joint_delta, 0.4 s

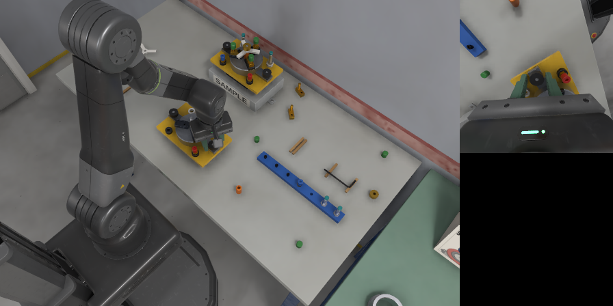R joints -10 30 113 0 37 126, 417 -6 75, 0 0 -100, -90 44 0, 38. Torso joints 487. Base. Camera 34 -464 1068, 35 35 -87, 69 -72 -1

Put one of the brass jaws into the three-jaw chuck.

R498474494500533501500 B500500500
